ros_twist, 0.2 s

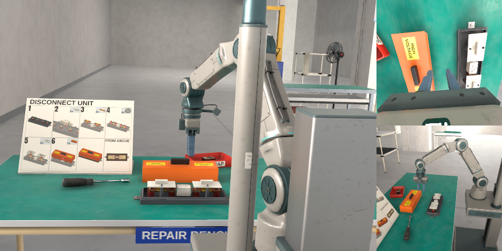R 564 178 978, -1 0 -100, -100 2 1, 34. Base. Camera -860 358 1339, 98 -12 -18, -11 -99 4

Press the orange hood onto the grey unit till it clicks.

twist: {linear: {x: 0.195, y: 0.064, z: -0.001}, angular: {x: 0.01, y: -0.01, z: 0.00}}
gripper: {position: 0.034}
cmd_vel: {linear: {x: 0.000, y: 0.000}, angular: {z: 0.00}}
